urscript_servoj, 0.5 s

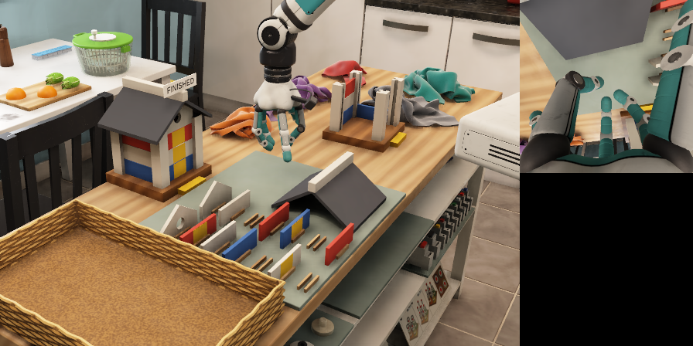R joints -25 44 92 2 46 -15, 580 246 124, -4 1 -100, 78 62 -3, 24, tips 0 -20 146, 113 -37 129, 12 16 146, -12 16 147, -112 -37 129. Torso joints 807. Base. Camera -343 1144 696, 66 -60 -45, -67 -74 1
servoj([-0.4307, 0.7667, 1.6081, 0.0332, 0.8016, -0.2618])
rq_move(217)
set_thumb([0.000, -0.020, 0.146])
set_index([0.113, -0.037, 0.129])
set_middle([0.012, 0.016, 0.146])
set_ring([-0.012, 0.016, 0.147])
set_little([-0.112, -0.037, 0.129])
set_torso([0.807])
set_base([0.000, 0.000, 0.0000])

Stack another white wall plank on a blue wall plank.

servoj([-0.6383, 0.8949, 1.4451, 0.0137, 0.8102, 0.2794])
set_index([0.112, -0.037, 0.129])
set_ring([-0.012, 0.016, 0.146])
set_base([0.000, 0.000, -0.0001])
